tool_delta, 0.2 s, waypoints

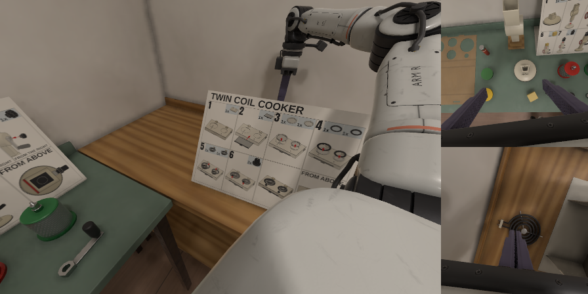R 234 248 611, -1 100 0, -30 0 -95, 2. L -534 112 -176, -36 93 10, 36 4 93, 128. Base. Head -48 37. Camera 427, 0 61 80, 100 0 0

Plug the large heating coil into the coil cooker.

R476475534501500521504 L500500500500500500500 B500500500
